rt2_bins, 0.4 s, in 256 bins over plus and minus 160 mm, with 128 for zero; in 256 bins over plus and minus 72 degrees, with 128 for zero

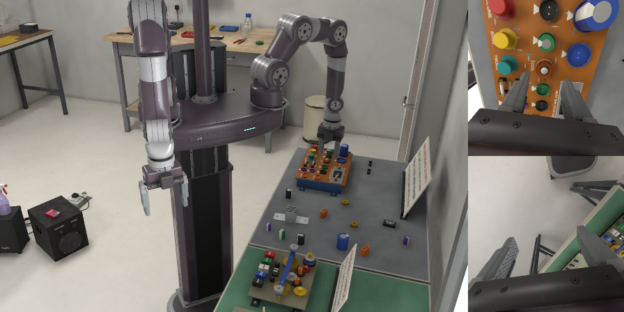R 319 -259 245, 0 0 -100, 0 100 0, 94. L 10 490 84, -3 0 -100, 76 65 -2, 51. Base. Camera 1322 -489 938, -81 35 -47, 40 91 -1

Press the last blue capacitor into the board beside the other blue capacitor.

0 128 128 128 128 128 128 0 186 97 144 128 128 128 117 128 128 128
